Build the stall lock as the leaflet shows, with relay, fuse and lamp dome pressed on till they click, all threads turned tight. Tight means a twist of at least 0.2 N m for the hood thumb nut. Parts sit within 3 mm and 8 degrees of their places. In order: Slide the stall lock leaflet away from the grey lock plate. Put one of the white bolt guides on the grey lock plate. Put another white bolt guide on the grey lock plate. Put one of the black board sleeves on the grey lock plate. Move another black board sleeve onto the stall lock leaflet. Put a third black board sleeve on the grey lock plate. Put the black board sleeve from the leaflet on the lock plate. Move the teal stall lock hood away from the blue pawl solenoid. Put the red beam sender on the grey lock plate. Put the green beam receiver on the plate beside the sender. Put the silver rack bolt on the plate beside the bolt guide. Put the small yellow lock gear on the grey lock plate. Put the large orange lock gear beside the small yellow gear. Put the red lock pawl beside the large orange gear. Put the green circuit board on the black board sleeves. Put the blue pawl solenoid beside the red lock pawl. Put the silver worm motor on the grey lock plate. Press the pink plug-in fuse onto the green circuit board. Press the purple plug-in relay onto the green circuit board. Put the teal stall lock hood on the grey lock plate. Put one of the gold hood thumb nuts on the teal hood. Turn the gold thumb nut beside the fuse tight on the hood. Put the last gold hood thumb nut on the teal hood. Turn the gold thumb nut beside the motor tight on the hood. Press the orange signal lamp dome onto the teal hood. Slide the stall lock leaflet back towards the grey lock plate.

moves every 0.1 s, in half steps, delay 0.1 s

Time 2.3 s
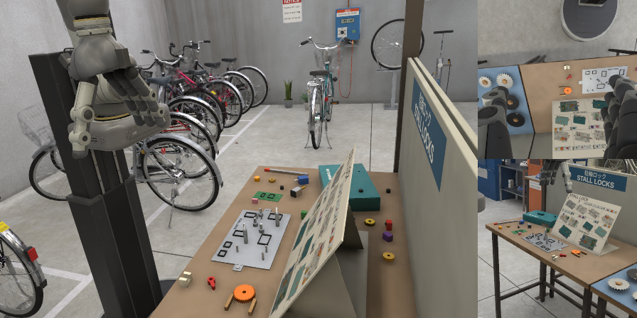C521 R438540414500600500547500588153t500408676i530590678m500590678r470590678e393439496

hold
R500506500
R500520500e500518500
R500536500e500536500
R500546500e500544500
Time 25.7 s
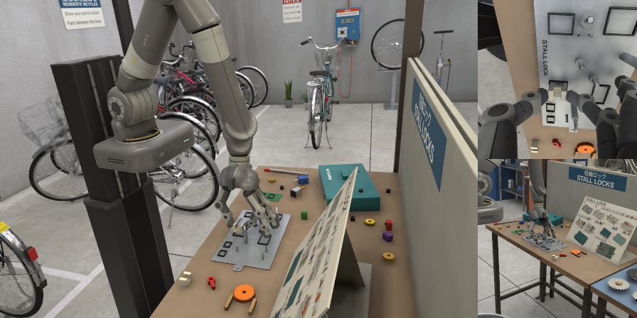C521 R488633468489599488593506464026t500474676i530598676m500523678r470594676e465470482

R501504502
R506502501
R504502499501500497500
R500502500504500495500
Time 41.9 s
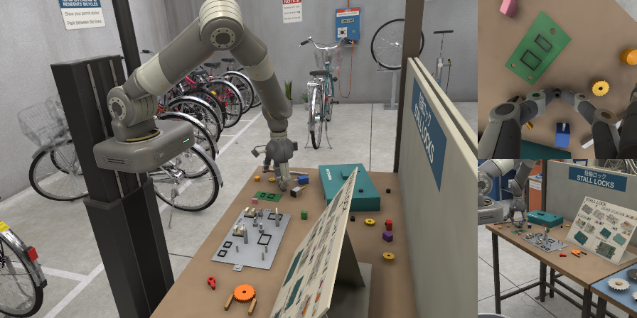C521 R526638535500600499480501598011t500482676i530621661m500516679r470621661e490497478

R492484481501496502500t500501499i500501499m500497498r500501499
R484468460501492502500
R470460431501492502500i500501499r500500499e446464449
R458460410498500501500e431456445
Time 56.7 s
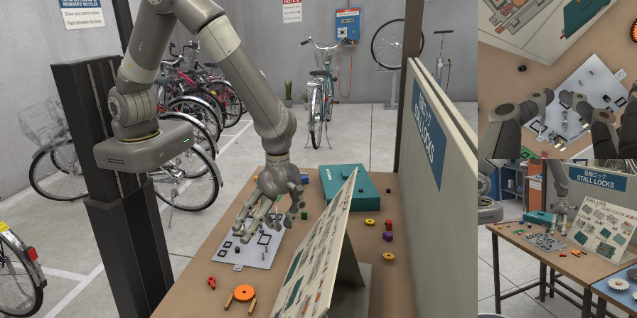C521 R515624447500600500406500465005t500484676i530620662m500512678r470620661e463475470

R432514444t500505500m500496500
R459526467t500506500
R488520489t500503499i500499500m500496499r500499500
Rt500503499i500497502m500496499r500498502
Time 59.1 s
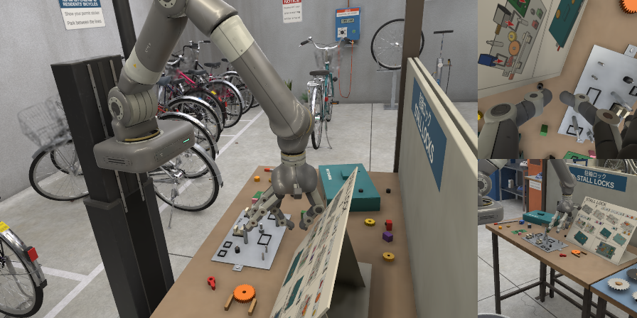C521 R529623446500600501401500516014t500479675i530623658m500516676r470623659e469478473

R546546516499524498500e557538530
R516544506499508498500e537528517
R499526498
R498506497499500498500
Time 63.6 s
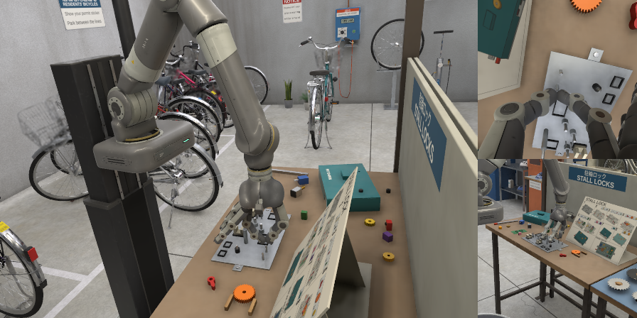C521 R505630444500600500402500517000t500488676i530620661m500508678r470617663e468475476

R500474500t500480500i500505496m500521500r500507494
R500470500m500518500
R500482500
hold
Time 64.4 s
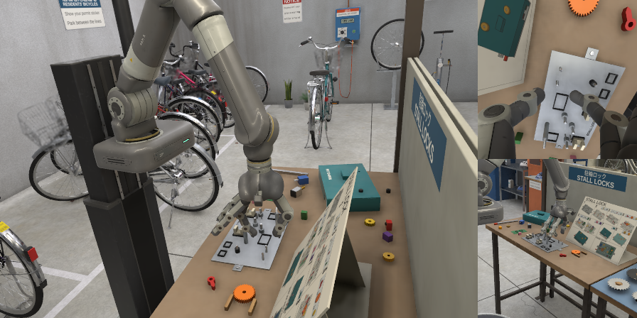C521 R505624444499600500401499517040t500468676i530624657m500530678r470624657e466472478

R519478533500446500500
R528492551500418500500
R535498558500404500500
R536498560500400500500e498500494
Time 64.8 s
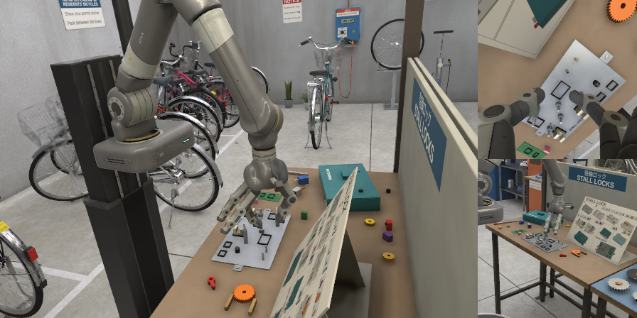C521 R510621453500600499405500469039t500468676i530625657m500529678r470624657e463469481

R535500561502400499500e499502491
R535500561503400501500e504506495
R536500563501400502500e507508496
R536500563500400500500
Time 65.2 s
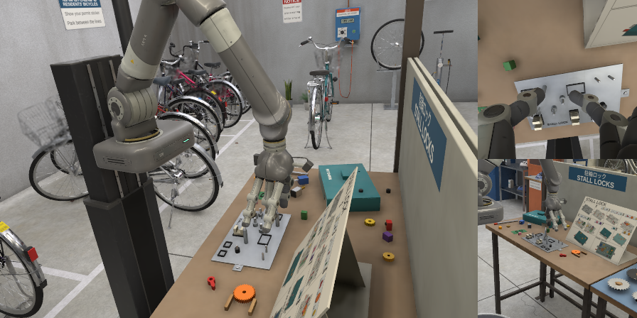C521 R518620466500600500454500411039t500468676i530625657m500529678r470624657e464470481

R535500561502400499500
R535500558502400499500
R533506555502406499500
R528516551503418501500
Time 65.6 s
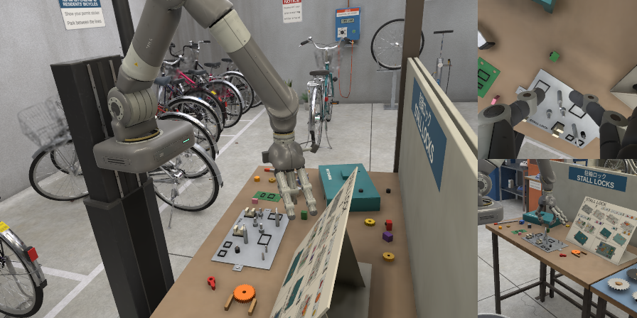C521 R526621480500600500529500404039t500468676i530625657m500529678r470624657e466472480

R517532534500448500500
R506542513500478500500
R501530502
hold
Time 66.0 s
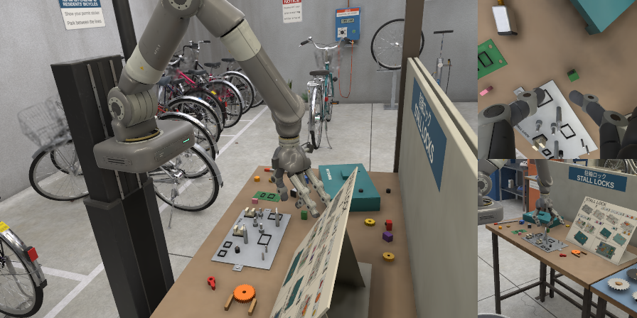C521 R529628486499600500559500419039t500468676i530625657m500529678r470624657e472477479

R498500501
hold
hold
hold
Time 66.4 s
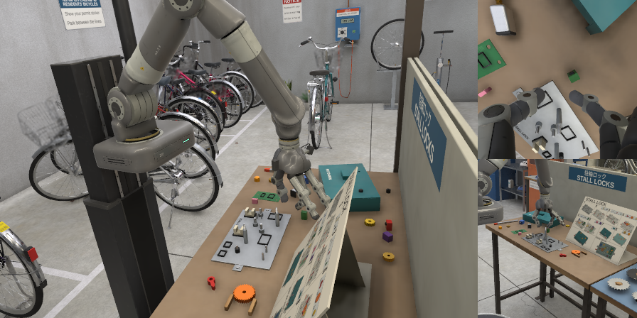C521 R529628486500600500559500419039t500468676i530625657m500529678r470624657e473478478

Rt500497501m500503501
Rt500483505m500518504
Rt500461506m500539505
Rt500448500m500549500
Rt500457497m500544496
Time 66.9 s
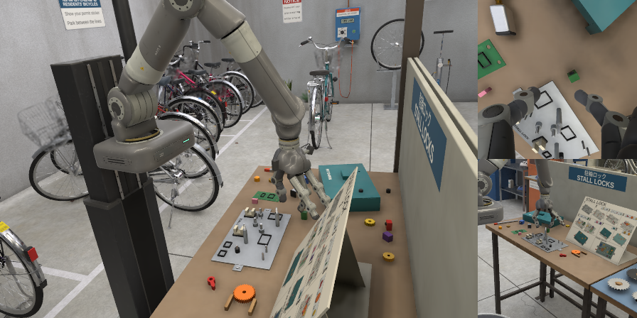C521 R529628486500600500559500419070t500453681i530625657m500546683r470624657e473478478

Rt500474495
Rt500485495
hold
hold
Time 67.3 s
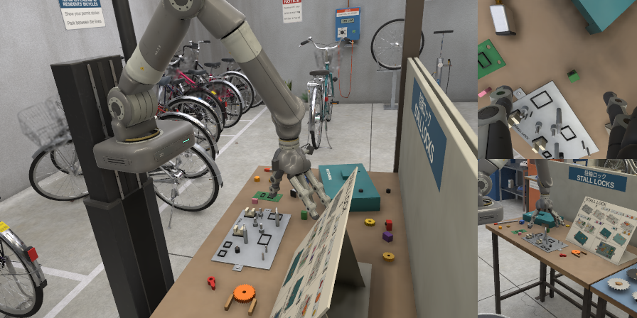C521 R529628486500600500559500419153t500412678i530625657m500589679r470624657e473478478

R500482500t500506499m500492499e487492494
R506464501500496500500t500511499m500489499
R526466511498478501500t500511499m500490499
R553478527498456501500t500509499m500490499
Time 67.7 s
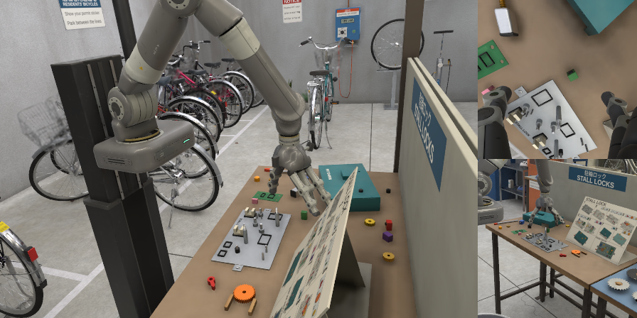C521 R529624486500600500560500420144t500415677i530625657m500582679r470624657e471476478

R576492539497440502500t500508500m500488500
R583498544495430503500t500507500m500488500
R584500545494428502500t500507500m500488500
R586500544494428502500t500507500m500488500
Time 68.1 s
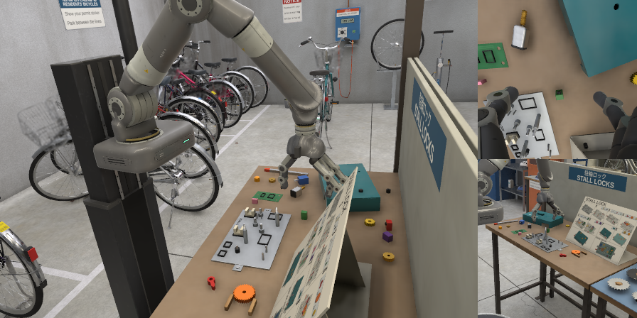C521 R544621493499600497588500452121t500425676i530625657m500569678r470624657e478482479

R586498544494428499500t500507500m500488500
R586500544494428499500t500508500m500488500
R585500543496428498500t500509499m500488499e543548515
R587500542495426496500t500509500m500488494e540550514
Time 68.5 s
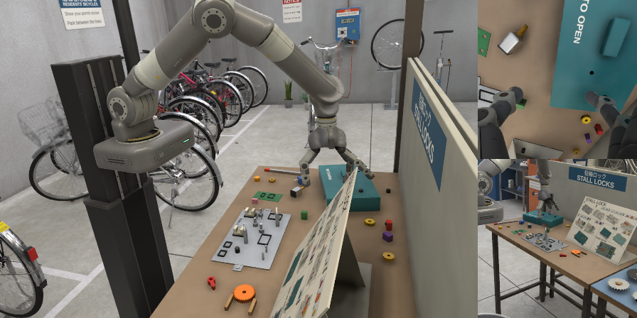C521 R563621503500600493600500505099t500432676i530625657m500555678r470624657e489492484

R588500536494426494500t500509500m500488489
R588500533497428495500t500510500m500487484
R591500527497428495500t500510500m500489488
R594500516496428493500t500510499m500489493
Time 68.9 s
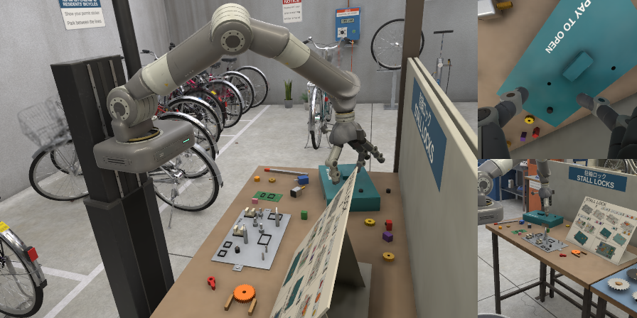C521 R582621512507599492582499558073t500442676i530625657m500538667r470624657e497503488

R595500503497428492500t500512492m500490498
R595504496500430493500t500512487m500494499e529580500
R589518490500438493500t500512484m500494500e530590506
R575534487498448494500t500511488m500496500e527590520
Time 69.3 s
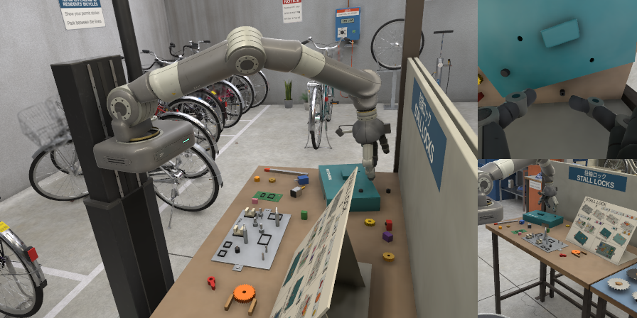C521 R603622514514599496539498592046t500457670i530625657m500526660r470624657e505519491

R546548494498466494500t500509493
R518558498t500507498
R504552499501498497500t500506500
R502540499t500505501
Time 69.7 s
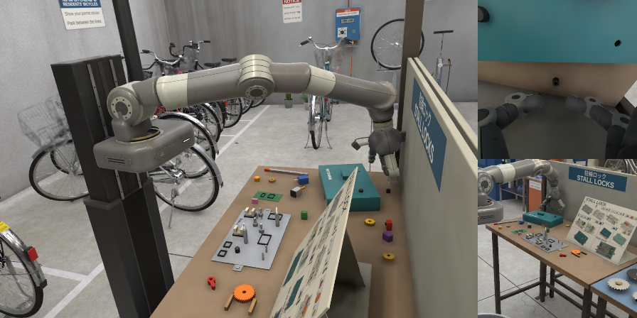C521 R614632512517599500514498599031t500468657i530625657m500522660r470624657e509535495

R502520499t500503500m500498499
R497506499t500507497i500497503m500490495r500497503
Rt500501500i500499500m500497499r500500501
Rt500506498i500497503m500491496r500496504
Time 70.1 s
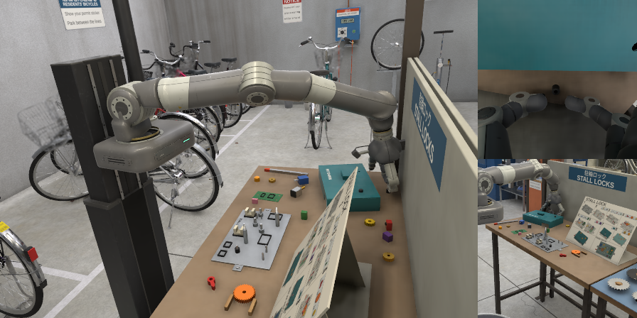C521 R614637512517599500514498599023t500473657i530624657m500520659r470624657e510539495

R502502499t500501501i500502498m500506502r500501499
R502510499m500506502
R501516497m500507503r500504496
R501520497i500503497r500505496
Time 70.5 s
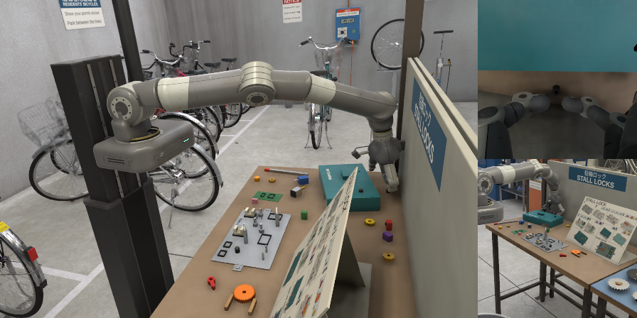C521 R614638512517599500514498599019t500477657i530623659m500519659r470621660e510539495

R500522500
R499520503r500503497
R500516500
R500508500
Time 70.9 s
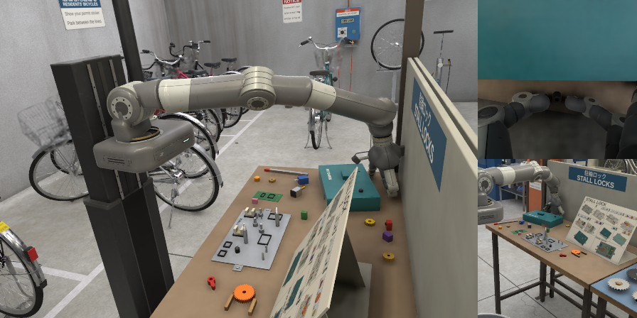C521 R614642512517599500514498599022t500476657i530622659m500522660r470625657e510543496

Ri500502498
R500502500i500502498
hold
Rt500504501i500503497m500496500
Rm500495500
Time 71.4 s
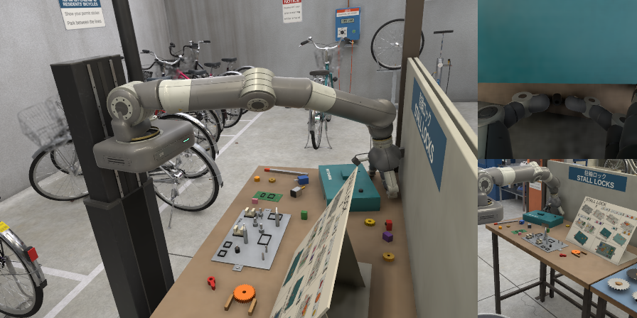C521 R614643512517598500514497599022t500476657i530622659m500522660r470625657e510543496

Rt500504501
Rt500503500i500502498m500495500
Rt500503500m500495500
Rt500503500m500495500
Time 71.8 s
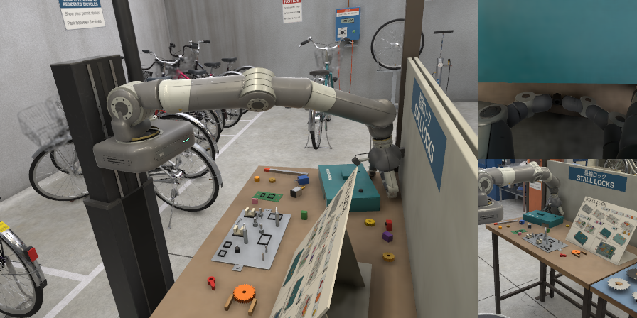C521 R614643512517598500514497599013t500481658i530622659m500516660r470625657e510543496

Rt500499500m500499499r500499501
Rt500501499i500499501m500496498r500494505
Ri500495504m500496497r500493506
R500500500t500503499i500493506m500495498r500492506
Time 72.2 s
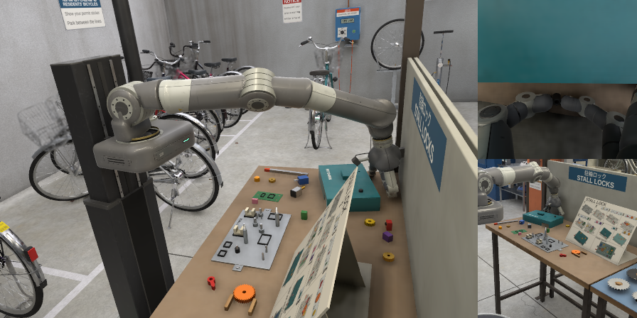C521 R614643512517598500514497599011t500481657i530622660m500515660r470622659e510543496

R499494498i500491507r500492506
R495474496r500492506
R489448490i500493505r500492505
R476418482497502499500i500494504r500492505
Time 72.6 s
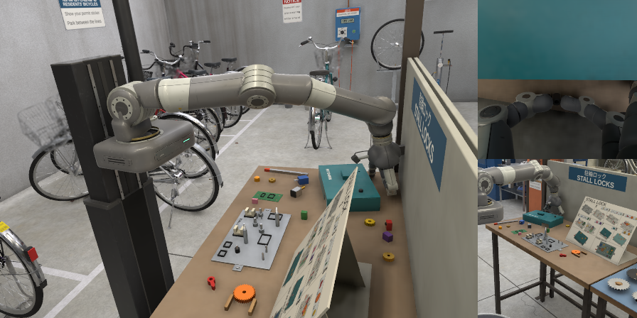C521 R614641512517599500514497599010t500481657i530615665m500514660r470614666e510541495

R460402471497506499500i500494504r500492505e472400449
R440418455498514501500i500494504r500493504e456400436
R421446441499520503500i500495503r500494504
R408474436499526503500
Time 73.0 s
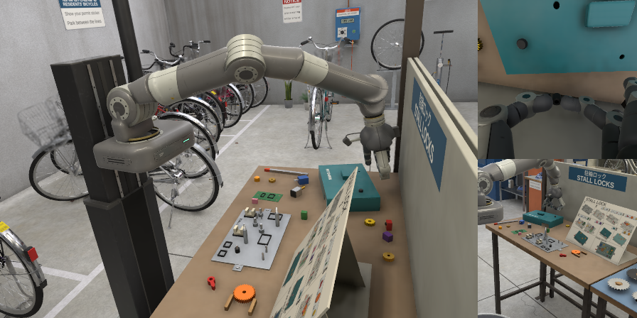C521 R603622504518598497521499598010t500481658i530607670m500514660r470603672e503520484

R400490434499534503500
R395498434499540503500i500498501
R395498434499544503500
R393500438502548503500i500497501e443442470
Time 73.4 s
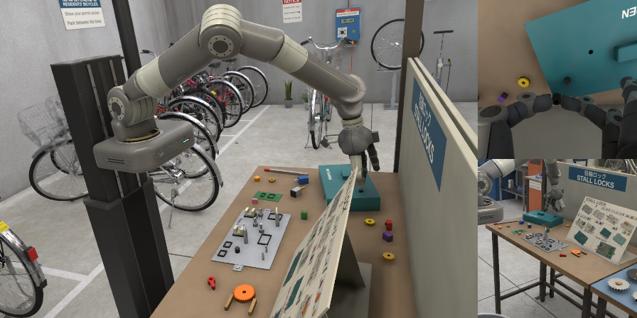C521 R582620489516598492546500589010t500481658i530604672m500514660r470601674e491502473

R393502441502552503500e443448475
R394506440501554502500i500497501e448450482
R396510439500552500500
R399518437502548499500
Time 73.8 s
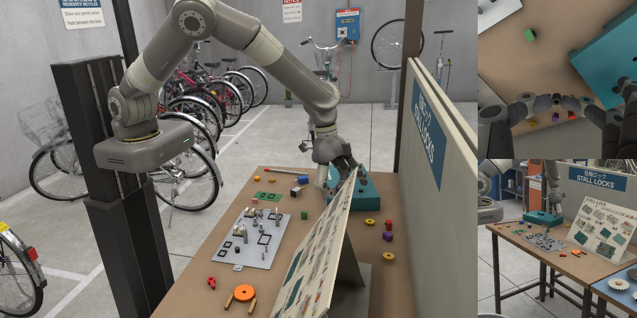C521 R558620475512598487577499564010t500481658i530601673m500514660r470601674e478489467

R401524436501544497500
R402524433500534500500
R401524436500522500500
R398524435498506501500e454484477
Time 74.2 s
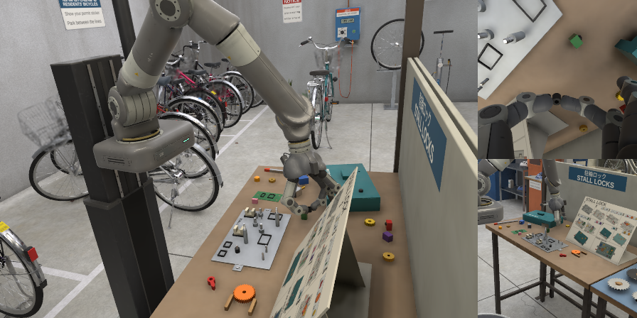C521 R536625461510598484592497538010t500481658i530600673m500514660r470601674e468481465

R398524435499492503500
R404522441499486503500
R411522448499484503500
R432526468501492502500
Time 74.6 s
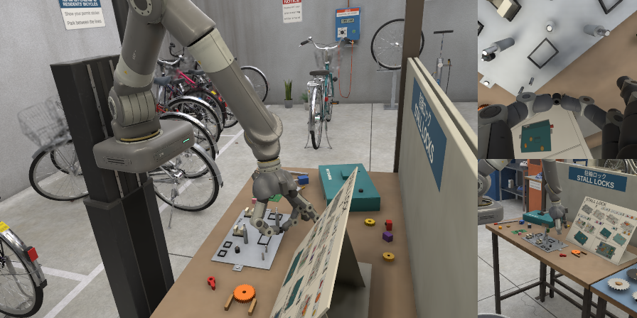C521 R514631447510598485590498544010t500481658i530600673m500514660r470601674e458478460

R454528487501504502500
R477520498500508500500
R494508502500504500500
hold
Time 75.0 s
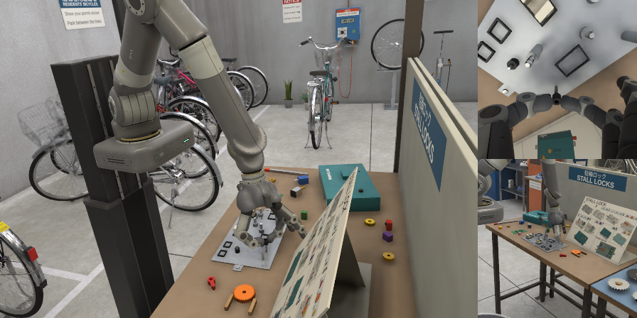C521 R506635444510598485590497543010t500481658i530600673m500514660r470601674e456478458

hold
hold
Ri500504498r500502498
Rr500504498
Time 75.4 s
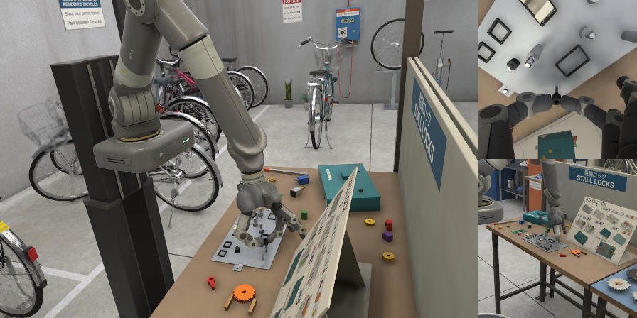C521 R506635444510598485590498543010t500481658i530600673m500514660r470601674e456478458

Ri500504498
Ri500504498r500504498
Ri500504498r500504498
Ri500504498r500504498
Ri500504498r500504497
Ri500504497r500504497
hold
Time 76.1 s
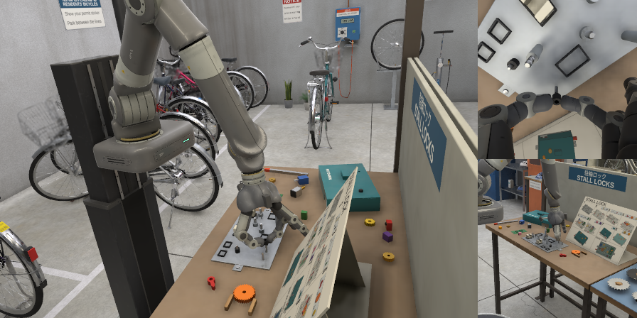C521 R506635444510598485590498543010t500481658i530609669m500514660r470609670e456478458

hold
R500502500
R499504498
hold
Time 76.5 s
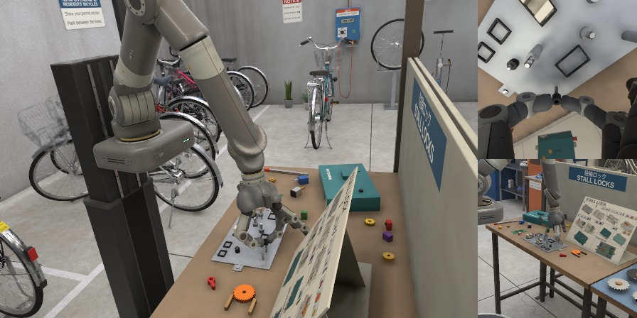C521 R506635444510598485590498543010t500481658i530611667m500514660r470612667e456478458

R500504500
R500506500
R500508500
R501514502
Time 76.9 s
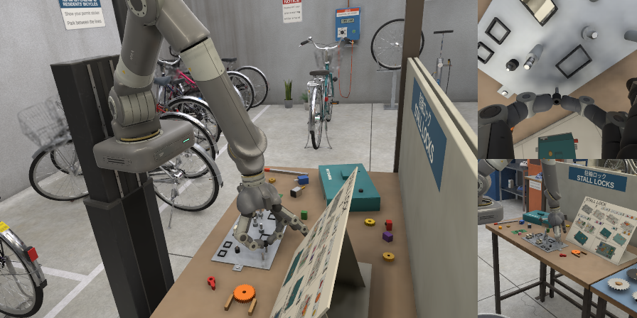C521 R506637444509598485590498543010t500481658i530611667m500514660r470612667e457479458

R501520502
R500520500
R500516500
R500508500
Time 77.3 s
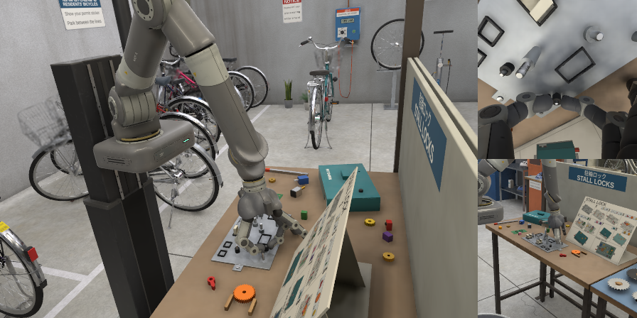C521 R506640444509598485590498543010t500481658i530611667m500514660r470612667e460481458

R500504500
Ri500504497r500504497
hold
Ri500504497r500504497
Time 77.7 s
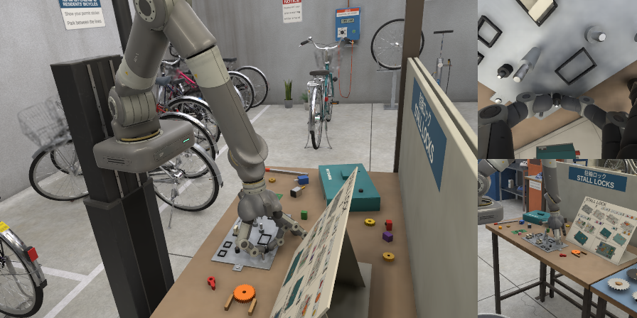C521 R506642444510598486590497543010t500481658i530613666m500514660r470613666e461482458

Ri500504497r500504497
Rt500502499m500497498
Rt500501500i500499500m500499500r500499500
Rt500499500i500498502m500501500r500498502
Rt500498500m500502500
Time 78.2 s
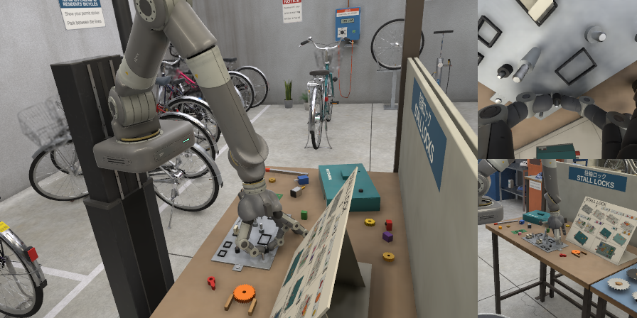C521 R506642444509598485590498543011t500481658i530616663m500515660r470616664e461482458

Rt500496500i500499501m500503500
Rt500495500m500504500
Rt500492500i500504497m500509500r500504496
Rt500494500i500507495
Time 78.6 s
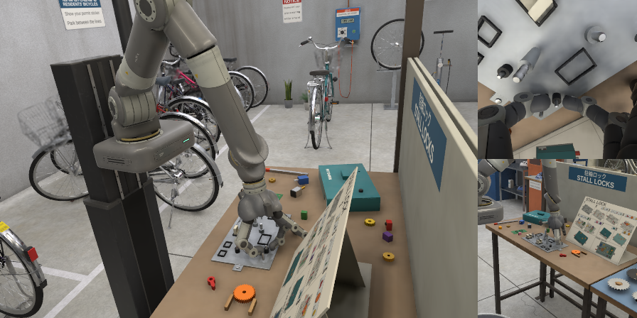C521 R506642444509598485590498543018t500477658i530615665m500518660r470616665e461482458

Ri500508494r500508493
Ri500506495r500510491
hold
Rr500508493
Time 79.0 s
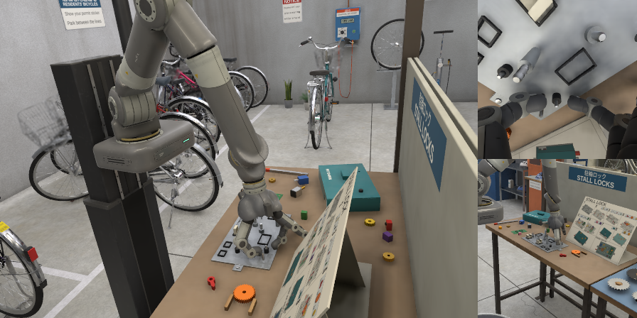C521 R506642444509598485590498543030t500472657i530623658m500525660r470619662e461482458

Ri500501499r500505496
Rr500505496
R500496500r500501499
R500490500
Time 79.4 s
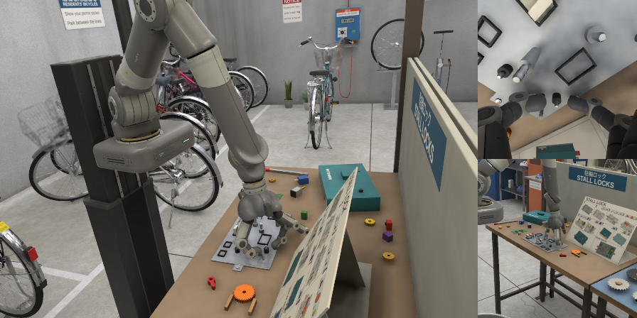C521 R506642444509598485590498543031t500472658i530624657m500525660r470625657e461482458

R500484500
R506476501r500502498
R520468506r500502498
R556470513500502500500
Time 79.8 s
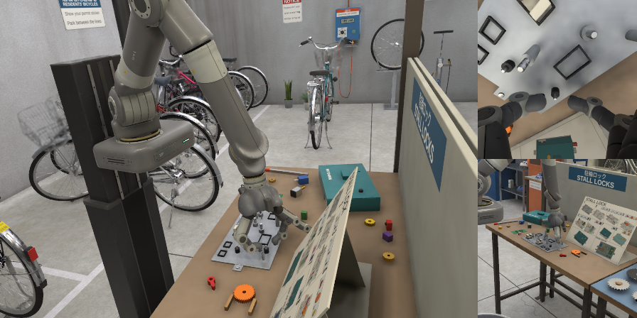C521 R507637444510598485590498543031t500472658i530624657m500525660r470623658e459480458

R590478520500506500500e518518495
R609482525498516501500
R613480524497530499500r500503497
R617478529494548499500
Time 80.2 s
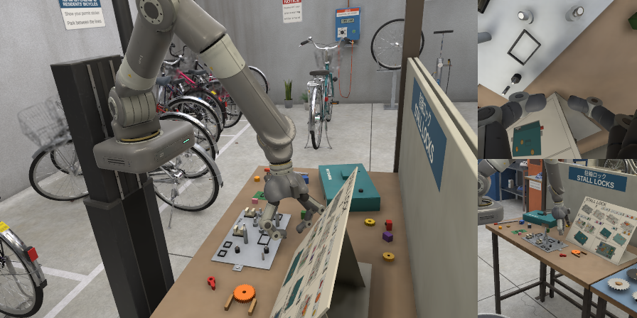C521 R527632449508598484594498534031t500472658i530624657m500525660r470623659e462483459

R617480529491564501500
R612482525489572502500
R602486522491572501500
R570498516494552502500
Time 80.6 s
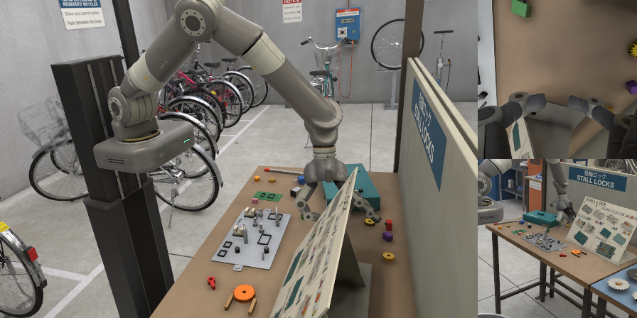C521 R551628454496597477599500485031t500472658i530624657m500525660r470622659e480491468

R539512508496528501500
R516512502497510499500
R504504499499502498500
hold
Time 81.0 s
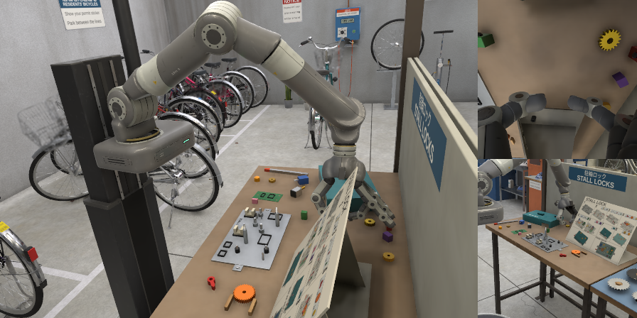C521 R559629456490597476594501465031t500472658i530624657m500525660r470622659e489499474

hold
R497500499
R494500502e496498493 B502500500
R489500505 B505500500
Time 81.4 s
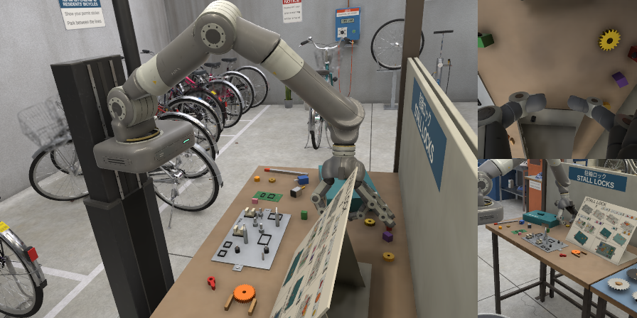C521 R559629456491597476594500466031t500472658i530624657m500525660r470622659e489499474

R485500507 B508500500
R484500508 B510500500
R480498510 B512500500
R477500512 B513500500
